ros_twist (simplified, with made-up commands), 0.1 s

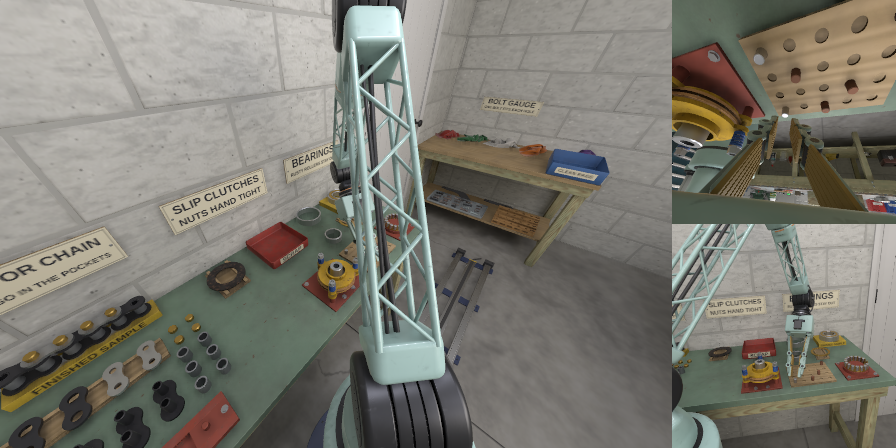R 321 -390 60, -59 25 -77, -38 -92 0, 25. Base. Camera 36 144 670, 51 -61 -61, -76 -65 0

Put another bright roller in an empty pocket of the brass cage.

twist: {linear: {x: -0.002, y: -0.002, z: -0.036}, angular: {x: 0.00, y: 0.00, z: 0.00}}
gripper: {position: 0.025}
cmd_vel: {linear: {x: 0.000, y: 0.000}, angular: {z: 0.00}}
